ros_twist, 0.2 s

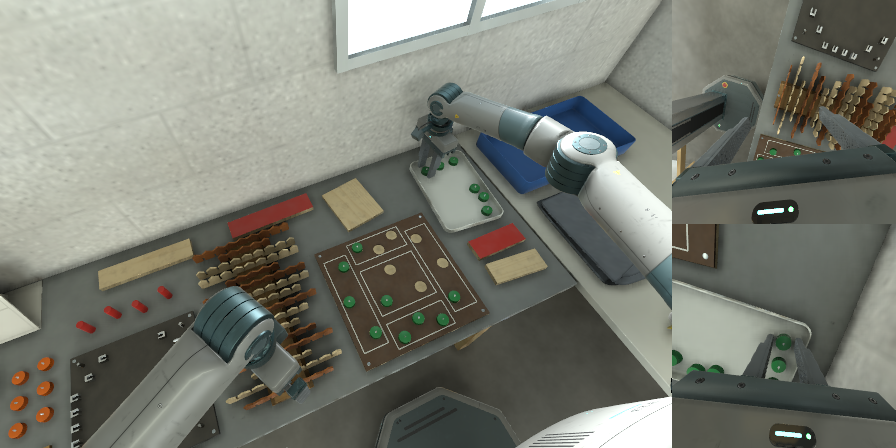R 814 -248 22, 0 0 -100, 100 7 0, 39. L 404 361 217, 0 0 -100, 90 43 0, 128. Base. Camera 245 292 880, 50 -19 -85, -41 -91 -3

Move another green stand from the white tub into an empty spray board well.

right_twist: {linear: {x: 0.000, y: 0.000, z: 0.003}, angular: {x: 0.00, y: 0.00, z: 0.00}}
right_gripper: {position: 0.018}
left_twist: {linear: {x: 0.000, y: 0.000, z: 0.000}, angular: {x: 0.00, y: 0.00, z: 0.00}}
left_gripper: {position: 0.128}
cmd_vel: {linear: {x: 0.000, y: 0.000}, angular: {z: 0.00}}
